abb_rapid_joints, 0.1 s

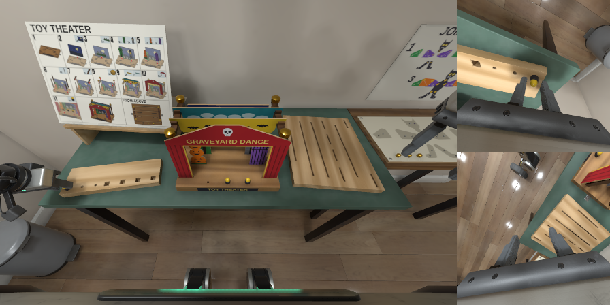R joints 85 92 -68 129 -79 103 -97, 290 -365 283, -1 0 -100, 71 70 -1, 60. L joints 83 94 -117 99 -105 37 -157, 357 524 48, 34 5 -94, -17 99 0, 28. Torso joints 423. Base. Head 0 52. Camera 115 0 529, 61 0 -79, 0 -100 0
T_ROB_R: MoveAbsJ [85.0,92.2,-68.1,128.6,-79.0,103.3,-96.8], vmax, fine, tool0;
T_ROB_R: g_MoveTo 60.3;
T_ROB_L: MoveAbsJ [82.9,93.6,-117.5,98.7,-104.5,36.6,-157.0], vmax, fine, tool0;
T_ROB_L: g_MoveTo 28.3;
Set_torso [422.9];
Set_base [0.0,0.0,0.0];
Set_head [0.1,52.1];

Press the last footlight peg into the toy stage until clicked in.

T_ROB_L: MoveAbsJ [81.9,92.6,-118.2,98.0,-105.2,34.9,-155.9], vmax, fine, tool0;
Set_base [0.1,0.0,0.0];
Set_head [0.0,52.0];
